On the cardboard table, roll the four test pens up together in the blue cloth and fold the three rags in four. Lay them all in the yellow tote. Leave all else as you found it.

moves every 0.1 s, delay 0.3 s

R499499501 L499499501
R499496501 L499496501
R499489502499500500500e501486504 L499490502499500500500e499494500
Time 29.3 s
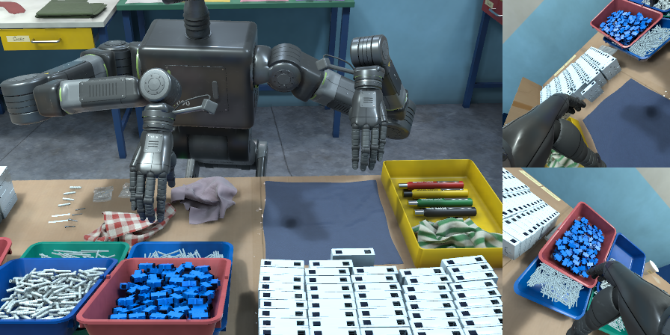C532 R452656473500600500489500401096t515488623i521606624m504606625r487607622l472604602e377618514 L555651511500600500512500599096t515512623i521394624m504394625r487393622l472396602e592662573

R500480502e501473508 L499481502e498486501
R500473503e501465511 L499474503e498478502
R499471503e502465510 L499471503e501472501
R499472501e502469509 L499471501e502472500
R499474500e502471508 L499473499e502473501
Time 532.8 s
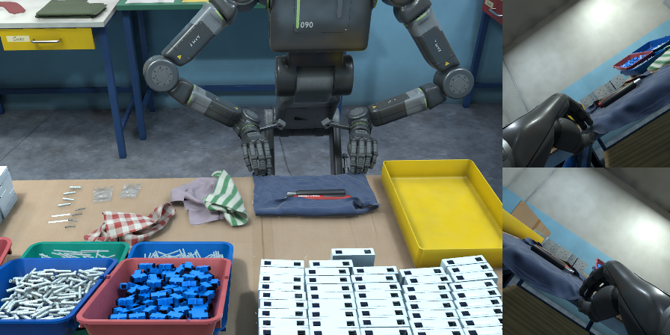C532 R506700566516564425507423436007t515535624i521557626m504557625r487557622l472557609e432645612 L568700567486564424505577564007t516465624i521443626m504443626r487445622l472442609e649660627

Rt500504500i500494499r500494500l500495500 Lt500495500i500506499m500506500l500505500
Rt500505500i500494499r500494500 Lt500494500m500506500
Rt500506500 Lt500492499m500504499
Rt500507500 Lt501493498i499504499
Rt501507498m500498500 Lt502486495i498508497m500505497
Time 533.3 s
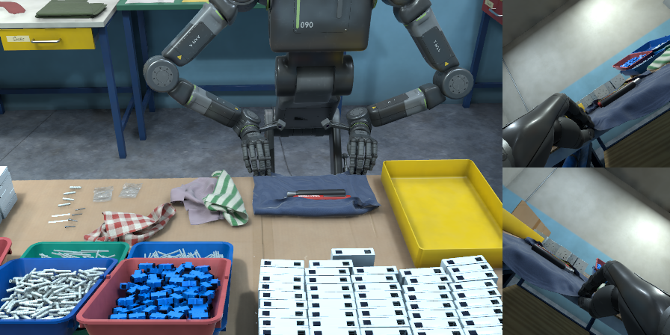C532 R506701566516564425507423436000t515538625i522551626m504557625r487548622l472549609e432645612 L568701567486564424505577564000t514461626i522449626m504450627r487452622l472450610e649660628

Rt502514495i499492497m500496499 Lt502480492i498512496m501507496
R500499499t503520492i498489496m500494498 Lt503478491i499511495m501507496
R500494498502500501500t503521492i498489495 L501494498501501499500e504497495
R500487496503500501500 L501487496503501499500
R500482493504500501500i499488495e492488495 L501483494504500500500
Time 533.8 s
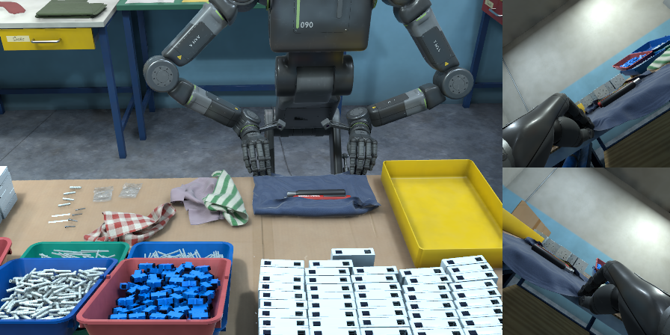C532 R506700566516564425507423436000t513541625i522549625m504553625r487546622l472549609e432645612 L568701567486564424505577564000t514460625i521450626m504451626r487453622l472451609e649660627

R501482492504500500500e492486494 L501482493505500500500
R501483492505500500500 L501483491505500499500
R500483491506500501500 L501482490506500499500
R500483489507500501500 L501484490506500500500
R500484488507500501500 L501484489507500500500
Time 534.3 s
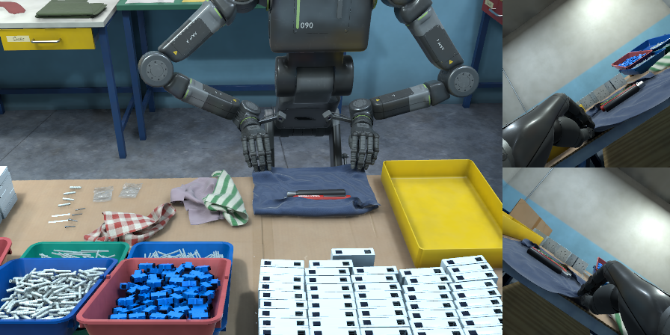C532 R506693564515569429508428431000t513542625i523550626m504553625r487546622l472549609e428639610 L568693564487569429507572569000t515459625i523449626m504451626r487453622l472451609e652657625

R500485487507500501500 L501485487507500499500
R500485486508500501500 L501485486508500499500
R501486485508500501500 L501486485508500500500
R501487485508500501500 L501486486508500500500e502492483
R500487485508500501500 L501487485508500499500
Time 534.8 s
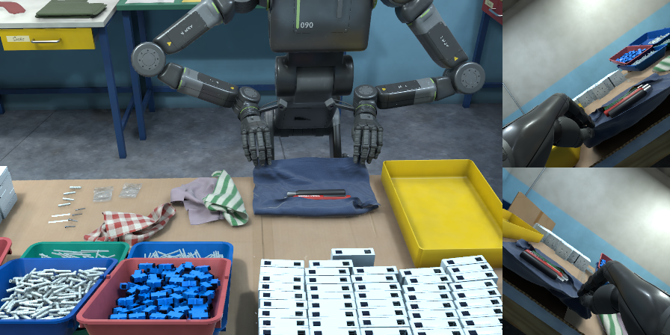C532 R506685558514578439509437423000t513542625i523550626m504553625r487546622l472549609e424632609 L569686559488578438508563577000t515459625i523449626m504451626r487453622l472451609e654655620

R500486485508500501500 L501487485509500499500
R501488484509500502500 L501488485509500499500
R501490483510500502500e500485487 L501489483510500499500
R501492482511500501500e501484486 L501492482511500499500
R501493482511500501500 L500493481511500500500
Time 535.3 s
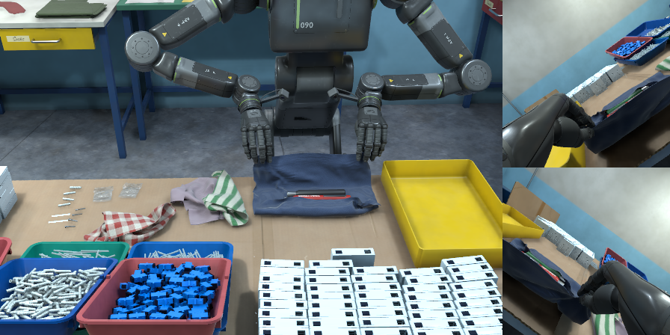C532 R506679551512586451510450414000t513542625i523550626m504553625r487546622l472549609e422625605 L569679552489586451508550586000t515459625i523449626m504451626r487453622l472451609e654651612

R501493481511500502500 L500494481511500500500
R501494481511501502500 L500494481511500499500
R501495481511501502500 L501495481512500499500
R501497481512500501500 L501497481512500499500e495487479
R501499481512500501500 L501499481512500499500e495488480
